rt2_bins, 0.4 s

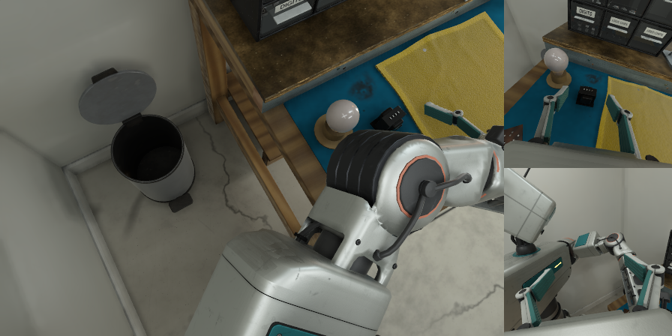R 379 -92 1268, -34 94 -7, 94 34 7, 144. L 639 88 936, 49 67 -55, 81 -59 0, 85. Camera 281 321 1602, 27 5 -96, 28 -96 3

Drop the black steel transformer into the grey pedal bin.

0 128 128 128 128 128 128 0 134 136 117 128 128 128 104
